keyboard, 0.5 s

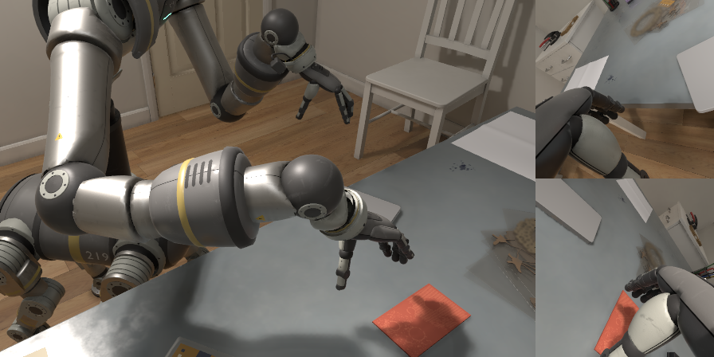R 144 480 474, 12 98 -13, 81 -3 59, 81, tips 13 -10 103, 18 89 104, 3 90 105, -11 90 102, -24 88 86. L 118 445 875, 0 100 0, -99 0 15, 81, tips 13 10 103, 18 -89 104, 3 -89 105, -11 -90 102, -24 -88 86. Camera 559, 0 57 82, 100 0 0

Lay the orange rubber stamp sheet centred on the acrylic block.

R> d52 f24 s18 i1 L> a8 w68
